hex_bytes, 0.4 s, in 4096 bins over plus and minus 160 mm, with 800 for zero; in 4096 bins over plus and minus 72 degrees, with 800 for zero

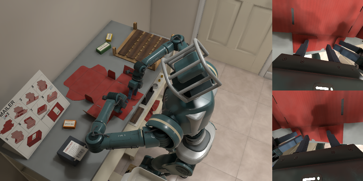R -30 1329 991, -23 90 -35, 49 43 76, 60. L -84 1329 904, 23 91 34, 51 -41 76, 60. Base. Camera 1365, 0 79 61, 100 0 0

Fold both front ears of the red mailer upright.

7E68566A67877FA802A5F8888076A88A97F87FD572800800800
